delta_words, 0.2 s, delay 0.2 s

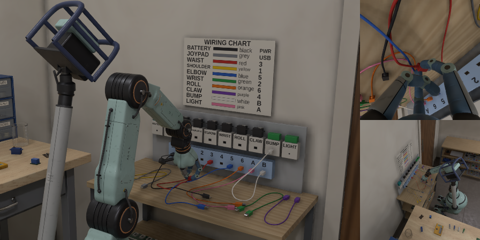R 47 599 1624, 19 91 38, 36 -42 83, 18, tips 0 28 100, 12 3 143, -11 2 142. Base. Camera 652, 0 22 98, 100 -1 0

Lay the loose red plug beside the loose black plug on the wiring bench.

R right 5 up 18 near 12 tipnear 5 cw 14 tipright 3 close 15t500500500i480498489m520499489 B500500500
